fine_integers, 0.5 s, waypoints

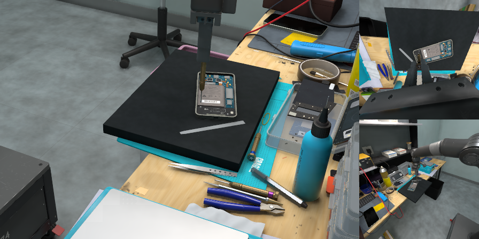R 787 32 142, -1 0 -100, -32 95 1, 13. Camera 1056 -688 532, -32 76 -57, 91 42 4
78699,3205,14172,5095,-30903,-92,1290

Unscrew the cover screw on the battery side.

78718,3218,13390,993,-31336,-61,906
